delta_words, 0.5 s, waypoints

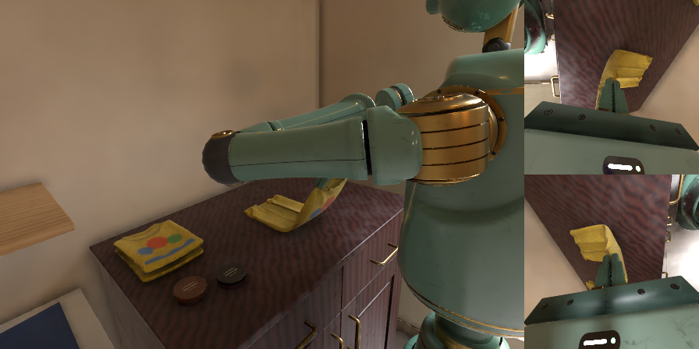R 239 292 811, -38 88 28, 59 46 -66, 3. L 132 293 710, -27 88 39, -65 -46 61, 2. Base. Camera 487, -2 35 94, 100 6 0

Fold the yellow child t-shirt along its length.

R right 18 up 1 near 19 tipnear 7 ccw 1 tipright 7 close 3 L right 18 up 2 near 19 tipnear 7 cw 1 tipright 7 close 2 B500500500
